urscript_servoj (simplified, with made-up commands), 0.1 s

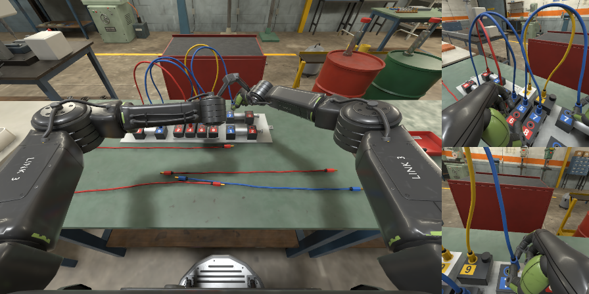R joints 88 16 -105 54 -111 30 -99, 736 -53 84, 20 51 -84, 96 -26 7, 3, tips 19 33 107, 19 57 108, 7 45 63, -10 44 56, -22 42 50. L joints 87 19 -93 96 35 -94 143, 598 46 135, 50 -27 -83, -57 -82 -7, 13, tips 17 -27 106, 17 -67 108, 6 -43 74, -10 -40 66, -21 -39 60. Torso joints 409. Base. Head 0 49. Camera 103 0 525, 66 0 -75, 0 -100 0
right: servoj([1.5389, 0.2863, -1.8362, 0.9347, -1.9326, 0.5202, -1.7323])
right: rq_move(247)
right: set_thumb([0.019, 0.033, 0.107])
right: set_index([0.019, 0.057, 0.108])
right: set_middle([0.007, 0.045, 0.063])
right: set_ring([-0.010, 0.044, 0.056])
right: set_little([-0.022, 0.042, 0.050])
left: servoj([1.5231, 0.3256, -1.6230, 1.6784, 0.6183, -1.6464, 2.5020])
left: rq_move(222)
left: set_thumb([0.017, -0.027, 0.106])
left: set_index([0.017, -0.067, 0.108])
left: set_middle([0.006, -0.043, 0.074])
left: set_ring([-0.010, -0.040, 0.066])
left: set_little([-0.021, -0.039, 0.060])
set_torso([0.409])
set_base([0.000, 0.000, 0.0000])
set_head([0.0011, 0.8505])

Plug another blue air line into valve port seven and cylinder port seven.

right: servoj([1.5190, 0.2230, -1.8326, 0.8594, -1.9286, 0.5141, -1.7406])
right: rq_move(255)
right: set_thumb([0.019, 0.043, 0.102])
right: set_index([0.020, 0.047, 0.102])
right: set_middle([0.007, 0.046, 0.062])
right: set_ring([-0.010, 0.043, 0.055])
right: set_little([-0.021, 0.042, 0.051])
left: servoj([1.5226, 0.3245, -1.6228, 1.6768, 0.6194, -1.6465, 2.5009])
left: set_thumb([0.017, -0.027, 0.107])
left: set_middle([0.006, -0.043, 0.075])
left: set_little([-0.022, -0.039, 0.060])
set_base([0.000, 0.000, -0.0002])
